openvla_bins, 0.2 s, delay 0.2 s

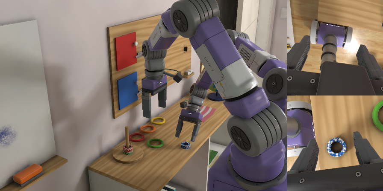R 192 192 1459, -30 94 -15, -84 -19 51, 68. L 41 50 1157, 2 93 37, 55 -32 77, 94. Camera 782, -2 -93 -37

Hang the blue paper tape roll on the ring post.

129 136 131 128 128 128 185 128 128 128 128 128 128 255
